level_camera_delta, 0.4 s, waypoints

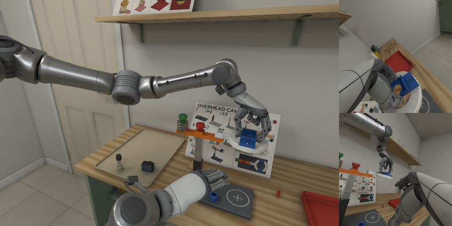R 92 400 417, 49 66 57, 76 -64 10, 104, tips 9 -10 133, 25 112 135, 6 113 135, -11 113 131. L 268 321 571, -3 100 -1, -91 -2 42, 41, tips 14 -22 134, 23 -79 135, 5 -79 135, -11 -46 60. Base. Camera 624, 0 38 92, 100 1 0

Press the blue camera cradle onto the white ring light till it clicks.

R499499500500500500500t500500500i500500500m500500500r500500500 L500494500500500500485t508442471i499532488m500529488r500501501 B500500500
